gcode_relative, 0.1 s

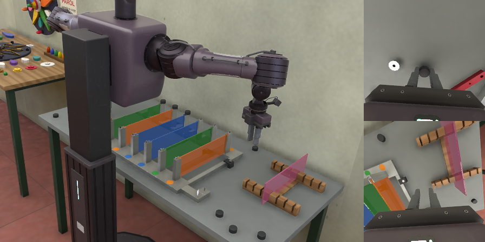R 386 -356 182, 0 0 -100, -26 -97 0, 22. L 315 486 27, 0 0 -100, 9 -100 0, 26. Base. Camera -792 -1054 891, 66 61 -44, 69 -72 6

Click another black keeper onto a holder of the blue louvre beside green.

T2 G91 G1 X5.5 Y-17.2 Z11.9 A0.0 B0.0 C0.0 S1.2
